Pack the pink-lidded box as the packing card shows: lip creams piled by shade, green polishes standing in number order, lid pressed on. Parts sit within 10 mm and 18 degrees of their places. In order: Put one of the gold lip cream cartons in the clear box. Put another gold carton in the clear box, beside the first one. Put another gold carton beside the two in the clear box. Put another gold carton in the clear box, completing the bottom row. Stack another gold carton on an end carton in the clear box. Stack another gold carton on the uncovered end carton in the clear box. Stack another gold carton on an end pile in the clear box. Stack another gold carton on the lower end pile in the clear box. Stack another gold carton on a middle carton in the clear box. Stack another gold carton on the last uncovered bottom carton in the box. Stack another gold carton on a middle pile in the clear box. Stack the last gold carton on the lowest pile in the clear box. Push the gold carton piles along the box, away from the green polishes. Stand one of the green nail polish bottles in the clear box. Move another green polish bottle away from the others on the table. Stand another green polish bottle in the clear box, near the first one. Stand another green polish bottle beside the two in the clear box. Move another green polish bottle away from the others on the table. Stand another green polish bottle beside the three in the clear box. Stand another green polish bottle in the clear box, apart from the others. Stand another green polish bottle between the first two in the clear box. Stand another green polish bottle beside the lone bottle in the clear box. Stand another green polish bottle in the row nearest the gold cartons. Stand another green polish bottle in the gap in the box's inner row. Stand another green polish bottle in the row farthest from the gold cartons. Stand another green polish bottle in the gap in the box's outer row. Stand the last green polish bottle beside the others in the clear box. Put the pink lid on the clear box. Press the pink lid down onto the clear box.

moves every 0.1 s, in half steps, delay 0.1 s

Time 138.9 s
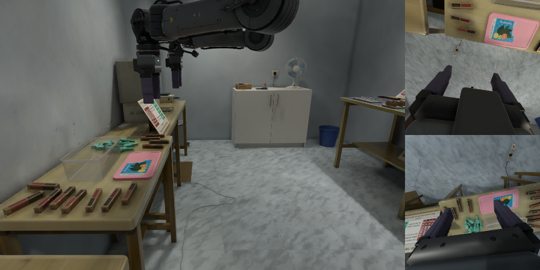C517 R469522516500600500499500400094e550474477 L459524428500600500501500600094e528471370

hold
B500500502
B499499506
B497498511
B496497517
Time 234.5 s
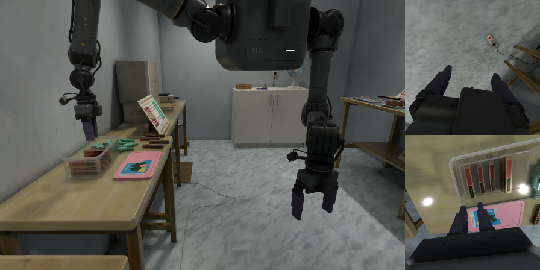C517 R393563454500600500496500600025e427432424 L573599388500600500404500472094e608546472

B497502495
B488509481
B477518464
B468525450
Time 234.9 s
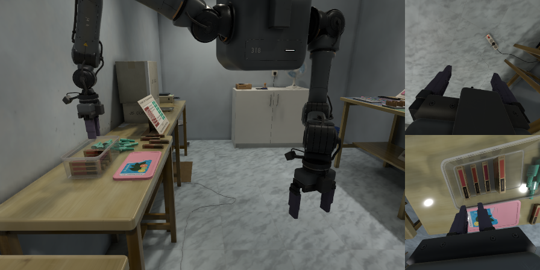C517 R393563463500600500499500600025e427432430 L571599390500600499403500475094e609546473

B464528443
R501500502 B466527445
B472522455
B483513471
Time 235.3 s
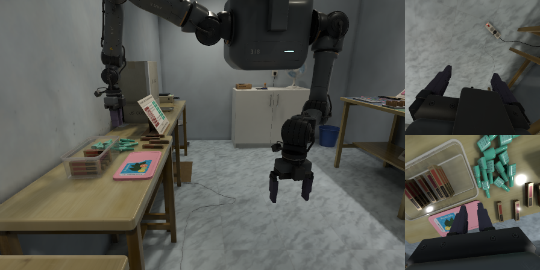C517 R400563510500600500516500599025e427432468 L563600408500600500400500492094e614546481

hold
hold
hold
hold
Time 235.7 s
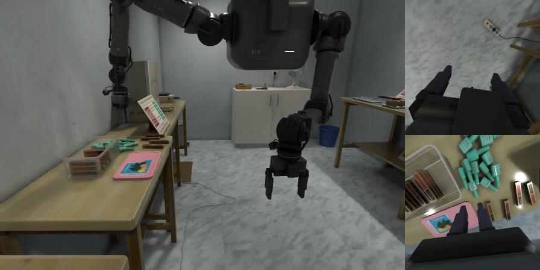C517 R402563517500600500519500598025e428432480 L562599409500600500400500495094e616546483

hold
hold
hold
hold
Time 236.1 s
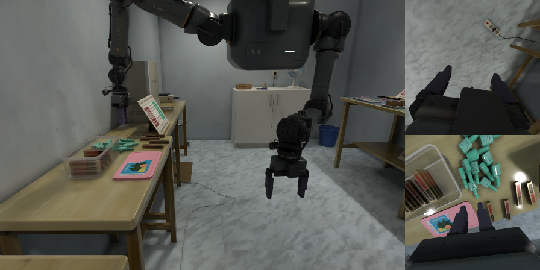C517 R402563517500600500519500598025e428432480 L562599410500600500400500495094e615546483

hold
R506510513500498500508
R511520528500496500500
R519532547500494500500
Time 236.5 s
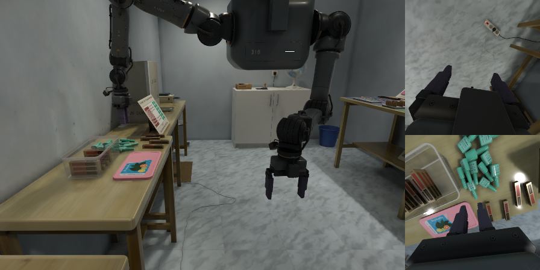C517 R403564519500600500518500598025e428433480 L562599410500600500400500495094e616546483

R527540562500492500500
R533544575500492500500
R538544585500490500500
R539542589500488500500
